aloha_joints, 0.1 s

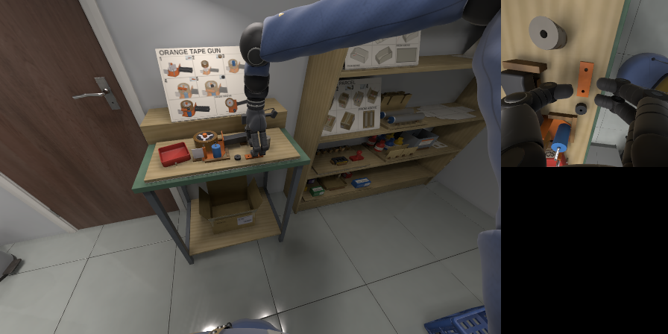R joints 122 20 -111 108 -70 25 -23, 703 10 57, 2 3 -100, -94 -35 -3, 35, tips 0 -29 158, 15 28 160, -15 28 160. Torso joints 448. Base. Camera 141 0 452, 75 3 -66, 4 -100 0
[2.134, 0.345, -1.935, 1.878, -1.230, 0.431, -0.406, 0.23, 0.000, -0.029, 0.158, 0.015, 0.028, 0.160, -0.015, 0.028, 0.160, 0.448, 0.000, 0.000, 0.000]

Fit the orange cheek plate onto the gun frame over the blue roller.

[2.142, 0.322, -1.962, 1.860, -1.230, 0.457, -0.354, 0.23, 0.000, -0.030, 0.158, 0.015, 0.028, 0.160, -0.015, 0.028, 0.160, 0.448, 0.000, 0.000, 0.000]
